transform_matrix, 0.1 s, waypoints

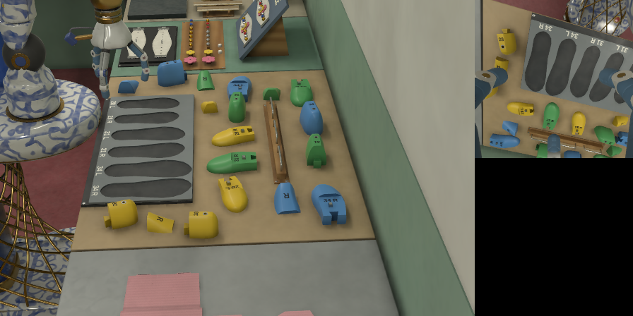R 336 -253 290, 0 -4 -100, 26 97 -4, 115, tips 0 -66 147, 56 33 147, -56 33 147. Base. Camera 581 -1761 1078, 2 83 -56, 100 -3 -2
matrix: -0.966 0.259 0.002 0.336 0.259 0.965 -0.039 -0.253 -0.012 -0.037 -0.999 0.290; gripper: 0.115; thumb: 0.000 -0.066 0.147; index: 0.056 0.033 0.147; middle: -0.056 0.033 0.147
base: 0.000 0.000 0.000

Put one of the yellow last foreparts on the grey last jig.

matrix: -0.849 0.528 0.028 0.421 0.524 0.847 -0.091 -0.285 -0.072 -0.063 -0.995 0.288; gripper: 0.092; thumb: 0.000 -0.058 0.147; index: 0.043 0.025 0.147; middle: -0.044 0.025 0.147
